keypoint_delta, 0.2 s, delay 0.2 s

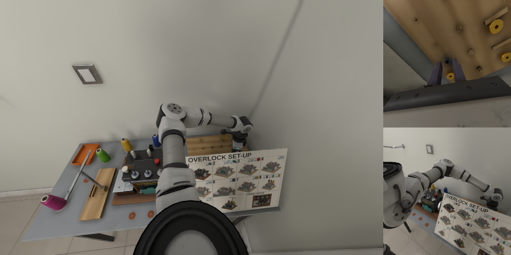R 247 672 450, 0 100 1, 22 -1 98, 25. Base. Camera 715, 0 72 69, 100 0 0

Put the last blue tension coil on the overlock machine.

R500513500500500501500500501
